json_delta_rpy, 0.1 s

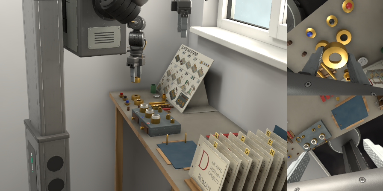R 380 -135 457, 0 0 -100, -45 -89 0, 110. L 474 411 126, 0 1 -100, 86 51 1, 48. Base. Camera -501 -1456 701, 46 84 -30, 88 -47 3

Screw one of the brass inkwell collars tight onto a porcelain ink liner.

{"left": {"position": {"x": -8.7, "y": -23.9, "z": 3.5}, "rotation": {"roll": 0.0, "pitch": 0.2, "yaw": 0.6}, "grip": 0.39}}
